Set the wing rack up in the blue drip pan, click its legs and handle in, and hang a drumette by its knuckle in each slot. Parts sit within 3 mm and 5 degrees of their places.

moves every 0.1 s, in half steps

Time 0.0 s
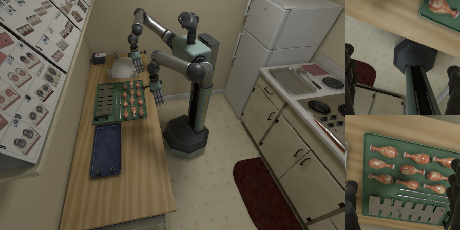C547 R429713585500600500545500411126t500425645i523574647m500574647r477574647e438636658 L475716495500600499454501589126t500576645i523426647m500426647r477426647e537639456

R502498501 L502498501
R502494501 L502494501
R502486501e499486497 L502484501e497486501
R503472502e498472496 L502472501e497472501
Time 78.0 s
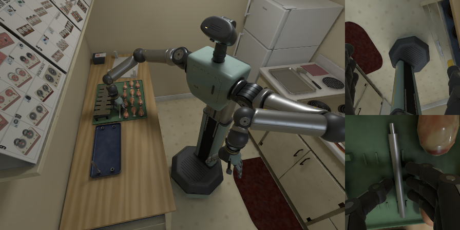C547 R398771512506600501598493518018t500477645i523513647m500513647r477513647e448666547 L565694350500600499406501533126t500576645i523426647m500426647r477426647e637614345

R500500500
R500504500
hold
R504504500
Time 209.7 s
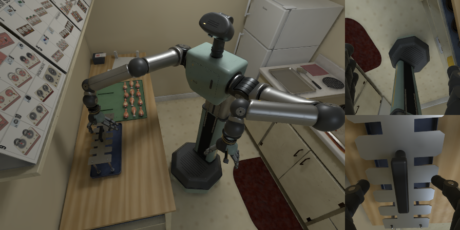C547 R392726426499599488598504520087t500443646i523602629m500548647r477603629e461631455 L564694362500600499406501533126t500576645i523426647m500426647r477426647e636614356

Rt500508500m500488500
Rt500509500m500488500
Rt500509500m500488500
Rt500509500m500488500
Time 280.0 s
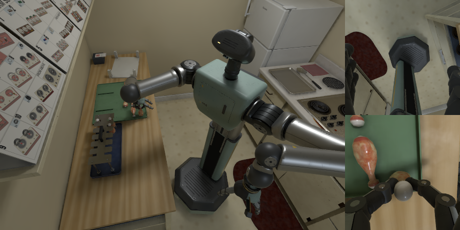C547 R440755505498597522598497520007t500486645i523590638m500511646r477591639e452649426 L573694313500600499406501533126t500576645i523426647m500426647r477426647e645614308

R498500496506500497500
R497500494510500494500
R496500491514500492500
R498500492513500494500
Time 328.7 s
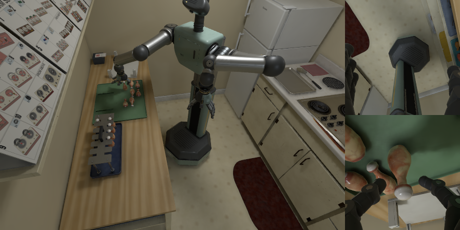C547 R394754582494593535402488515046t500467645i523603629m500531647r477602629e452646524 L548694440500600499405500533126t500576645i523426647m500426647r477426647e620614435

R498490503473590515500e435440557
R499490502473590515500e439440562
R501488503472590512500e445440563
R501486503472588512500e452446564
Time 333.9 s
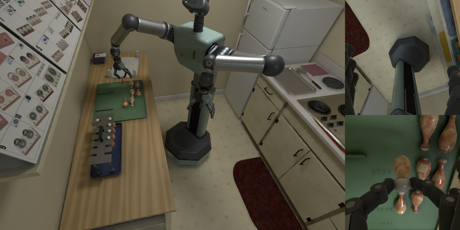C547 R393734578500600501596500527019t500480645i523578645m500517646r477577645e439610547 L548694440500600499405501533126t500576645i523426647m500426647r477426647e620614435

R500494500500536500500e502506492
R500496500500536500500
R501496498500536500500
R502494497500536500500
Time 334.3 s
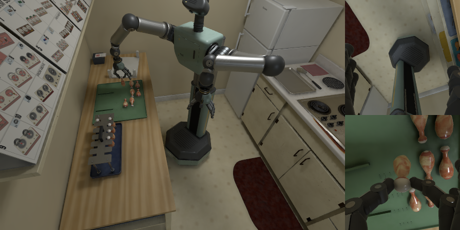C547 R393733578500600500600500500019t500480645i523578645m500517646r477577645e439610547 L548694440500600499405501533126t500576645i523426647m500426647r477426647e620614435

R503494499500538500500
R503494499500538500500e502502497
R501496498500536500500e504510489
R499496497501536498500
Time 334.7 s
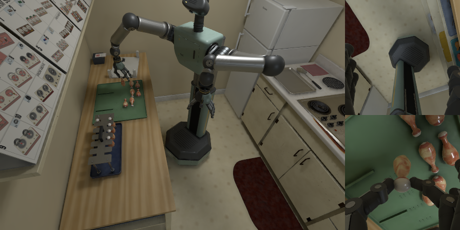C547 R393732577500600500596500472019t500480645i523578645m500517646r477577645e440610547 L548694440500600499405501533126t500576645i523426647m500426647r477426647e620614435

R501494498501536498500
R501494498500536500500
R502494501502536501500e503500495
R503494499502536501500e503510486
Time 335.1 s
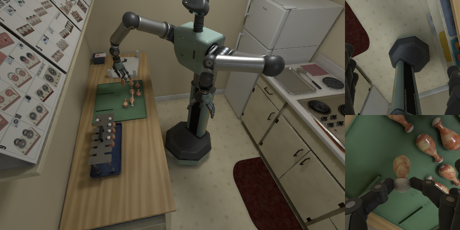C547 R393731576500600500584500446019t500480645i523578645m500517646r477577645e441608547 L548694440500600499405501533126t500576645i523426647m500426647r477426647e620614435

R502496497500536500500
R499496497500538500500
R499494497500536500500
R502494501500536500500e503502495
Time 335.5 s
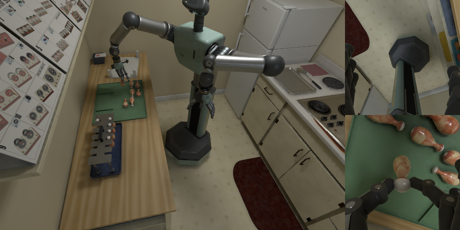C547 R393730575500600500566500425019t500480645i523578645m500517646r477577645e441607547 L548694440500600499405501533126t500576645i523426647m500426647r477426647e620614435

R503496499500536500500e505510487
R501496498502538501500
R502494497500536500500
R501494498500536500500
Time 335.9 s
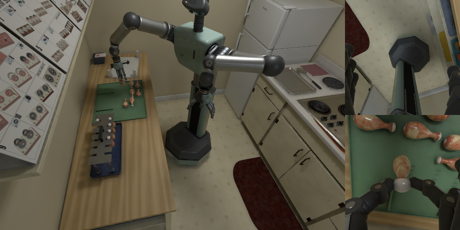C547 R393730574500600500543500410019t500480645i523578645m500517646r477577645e442607546 L548694440500600499405501533126t500576645i523426647m500426647r477426647e620614435

R500496500500536500500e502502497
R500494500500534500500e503510486
R501496498500526500500
R501498498500516500500
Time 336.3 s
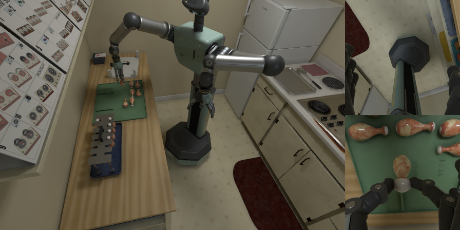C547 R393729574500600500520500402019t500480645i523578645m500517646r477577645e442608545 L548694440500600499405501533126t500576645i523426647m500426647r477426647e620614435

hold
R502498504500502500500
R502498504
hold
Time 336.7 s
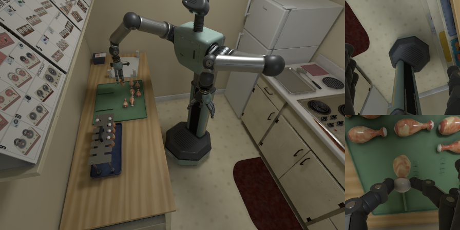C547 R393729574500600500517500401019t500480645i523578645m500517646r477577645e442608545 L548694440500600499405501533126t500576645i523426647m500426647r477426647e620614435

hold
B502503500
B505508500
B508514500
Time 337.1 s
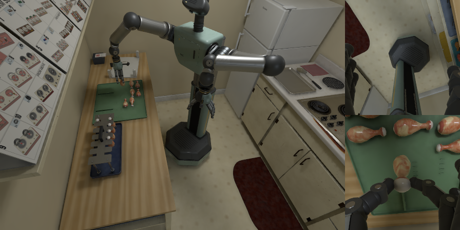C547 R393729573500600500517500401019t500480645i523578645m500517646r477577645e443608543 L548693439500600499405501533126t500576645i523426647m500426647r477426647e620614433

B511520500
B515526500
B518531500
B521536500
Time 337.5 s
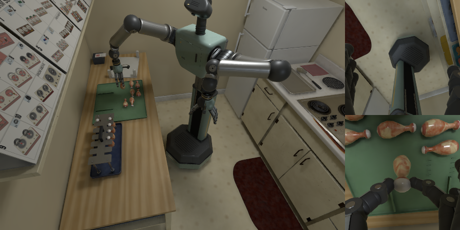C547 R396729560500600500517500401019t500480645i523578645m500517646r477577645e445608531 L551694427500600499405501533126t500576645i523426647m500426647r477426647e623613421

B524541499
B527545499
B528549500
B531553500
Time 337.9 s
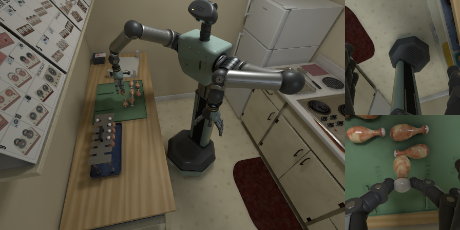C547 R400729539500600500517500401019t500480645i523578645m500517646r477577645e450608510 L555694405500600499406501533126t500576645i523426647m500426647r477426647e627613399

B533556500
B534559500
B535560500
B536561499
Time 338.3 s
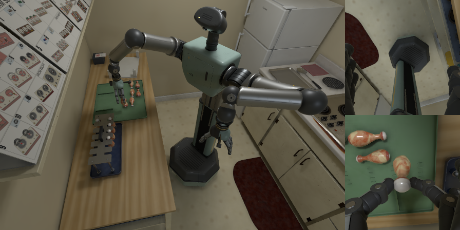C547 R406729510500600500517500401019t500480645i523578645m500517646r477577645e456608481 L561694376500600499406501533126t500576645i523426647m500426647r477426647e633614371

B536561499
B536563500
B537564500
B536562500
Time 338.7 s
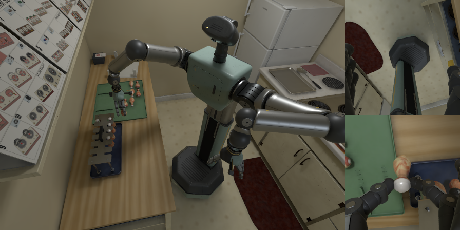C547 R413729480500600500516500401019t500480645i523578645m500517646r477577645e462608451 L567694345500600499406501533126t500576645i523426647m500426647r477426647e639614340

B536561499
B534559499
B533557500
B532554500
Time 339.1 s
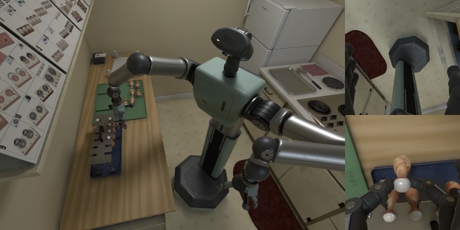C547 R419729450500600500516500401019t500480645i523578645m500517646r477577645e469608422 L573694316500600499406501533126t500576645i523426647m500426647r477426647e645614311

B529549500
B527546500
B524541500
B522537499
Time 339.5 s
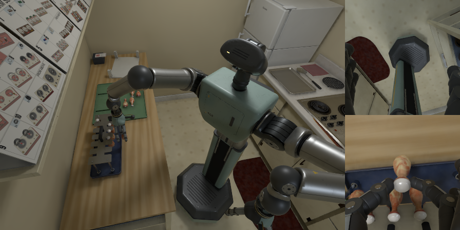C547 R424729427500600500516500401019t500480645i523578645m500517646r477577645e473607399 L578694293500600499406500533126t500576645i523426647m500426647r477426647e650614288

B518532500
B515527500
B512521500
B509516500
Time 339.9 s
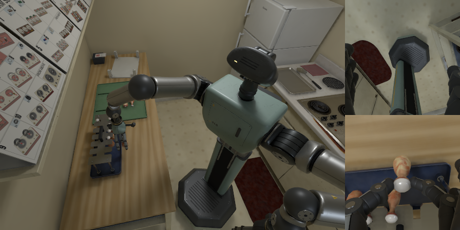C547 R427729414500600500516500401019t500480645i523578645m500517646r477577645e476608385 L581694279500600499406500533126t500576645i523426647m500426647r477426647e653614274

B506510500
hold
hold
hold
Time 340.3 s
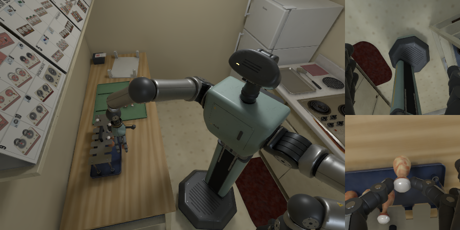C547 R427729411500600500516500401019t500480645i523578645m500517646r477577645e477608382 L582694276500600499406500533126t500576645i523426647m500426647r477426647e653614271

hold
hold
hold
R491502495
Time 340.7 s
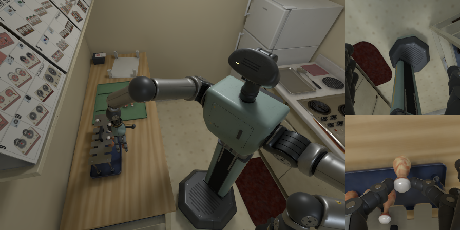C547 R427729411500600500516500401019t500480645i523578645m500517646r477577645e477608382 L581694277500600499406501533126t500576645i523426647m500426647r477426647e653614271

R474506492501498503500
R454512488500498504500
R438514483499498506500e480544495
R436510484
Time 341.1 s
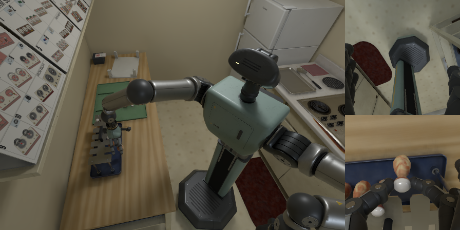C547 R418731408497600500517500402019t500480645i523578645m500517646r477578645e474613382 L581694277500600499406500533126t500576645i523426647m500426647r477426647e653614271

R442506488
R453500494
R465498496
R476500498
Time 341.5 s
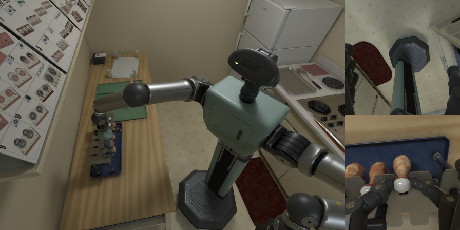C547 R407732406497600500518501402019t500480645i523578645m500517646r477577645e469617386 L581694277500600499406501533126t500576645i523426647m500426647r477426647e653614271

R483504497499500502500
R491504499
R497500501
hold
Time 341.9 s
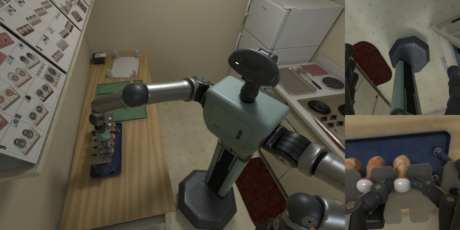C547 R405733405496600500518500402019t500480645i523578645m500517646r477577645e468618387 L581694277500600499406501533126t500576645i523426647m500426647r477426647e653614271

hold
Rt500504499m500495499
Rt500499500m500499500
Rm500501500
